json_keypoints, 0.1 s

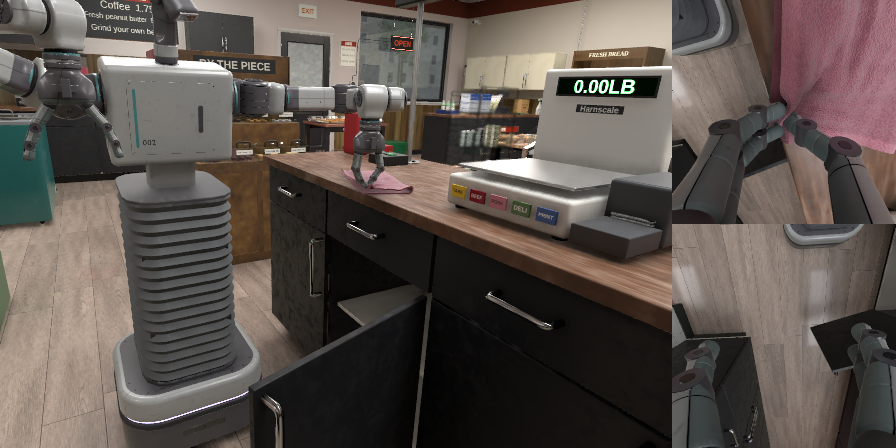R 489 -251 1059, 0 0 -100, 0 100 0, 126, tips 0 -75 146, 12 74 147, -12 74 147. L 434 473 932, 0 0 -100, 28 96 0, 0, tips 0 9 147, 12 -7 147, -12 -7 148. Camera 1464 -238 1185, -82 49 -30, 50 86 3
{"right": {"points": [489.1, -250.8, 1179.0, 489.0, -324.1, 1059.2, 489.0, -178.0, 1058.8], "thumb": [0.0, -74.9, 145.6], "index": [11.5, 73.6, 146.7], "middle": [-11.5, 73.6, 146.7]}, "left": {"points": [433.6, 473.4, 1052.4, 436.6, 483.0, 932.4, 431.1, 463.8, 932.4], "thumb": [0.0, 8.7, 146.8], "index": [11.5, -6.7, 147.4], "middle": [-11.5, -7.0, 147.7]}}

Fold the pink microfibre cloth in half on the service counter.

{"right": {"points": [489.1, -250.7, 1179.1, 488.8, -324.1, 1059.3, 488.9, -178.0, 1058.9]}, "left": {"points": [433.4, 473.5, 1052.5, 436.9, 483.9, 932.5, 430.9, 463.0, 932.5], "thumb": [0.0, 12.7, 144.8], "index": [11.5, -12.7, 146.4], "middle": [-11.5, -13.0, 146.7]}}
